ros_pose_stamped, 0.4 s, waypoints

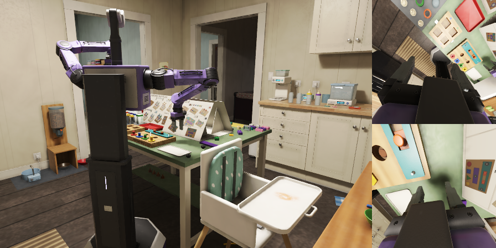R 346 -283 94, 1 1 -100, 81 -58 0, 56. L 475 252 460, 0 0 -100, 0 -100 0, 94. Base. Camera -1243 -643 504, 96 18 -22, 19 -98 0
right_pose: {position: {x: 0.3460, y: -0.2828, z: 0.0939}, orientation: {x: -0.890, y: -0.456, z: -0.006, w: 0.002}}
right_gripper: {position: 0.0556}
left_pose: {position: {x: 0.4748, y: 0.2523, z: 0.4605}, orientation: {x: 1.000, y: 0.000, z: 0.000, w: 0.001}}
left_gripper: {position: 0.0940}
base: {forward: 0.0000, left: 0.0000, turn_left: 0.000}

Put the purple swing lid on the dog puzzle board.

right_pose: {position: {x: 0.3109, y: -0.4472, z: 0.0924}, orientation: {x: -0.896, y: -0.445, z: 0.000, w: -0.001}}
left_pose: {position: {x: 0.4747, y: 0.2523, z: 0.4606}, orientation: {x: 1.000, y: 0.000, z: 0.001, w: 0.000}}
base: {forward: 0.0001, left: 0.0000, turn_left: 0.000}
